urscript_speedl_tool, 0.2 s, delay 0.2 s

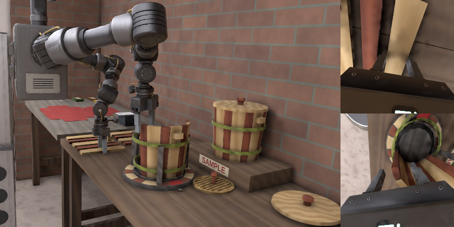R -79 302 1219, 4 100 6, 58 -7 81, 67. L -309 517 1583, 6 100 4, 52 0 -85, 48. Base. Camera 1311, 1 20 98, 100 -6 0

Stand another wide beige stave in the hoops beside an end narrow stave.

speedl(in_tool([0.049, 0.076, -0.118, 0.03, 0.19, 0.49]), a=5) # right
rq_move(0) # right
speedl(in_tool([0.005, -0.002, -0.056, 0.00, 0.00, 0.00]), a=5) # left
rq_move(164) # left
set_base([0.000, 0.000, 0.00])
